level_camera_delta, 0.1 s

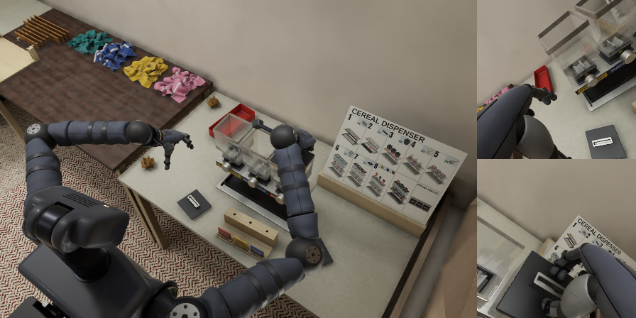R 137 950 773, 0 100 4, 61 -3 79, 37, tips 15 19 124, 23 71 125, 6 72 125, -10 40 66, -22 39 59. L -261 1012 828, 3 100 -5, -60 -2 -80, 96, tips 15 12 123, 23 -106 124, 6 -107 125, -11 -40 74, -21 -39 74. Base. Camera 1337, -4 78 62, 100 5 0

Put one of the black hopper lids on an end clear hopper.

R500503500500500500501t501500500i500500500m501500500r500500500l500500500 L500500500t500500500i500500500m500500501r500500495l500500488 B500500500
